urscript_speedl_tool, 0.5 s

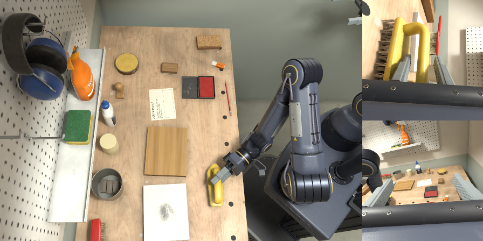R 583 780 771, -99 7 -15, -14 14 98, 110. L 175 1115 255, -73 24 -64, -31 -95 0, 42. Camera 1188, 4 91 41, 100 -4 0

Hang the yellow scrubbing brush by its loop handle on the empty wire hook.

speedl(in_tool([0.000, 0.000, 0.000, 0.00, 0.00, 0.00]), a=5) # right
rq_move(0) # right
speedl(in_tool([-0.001, 0.000, 0.001, 0.00, 0.00, 0.00]), a=5) # left
rq_move(255) # left
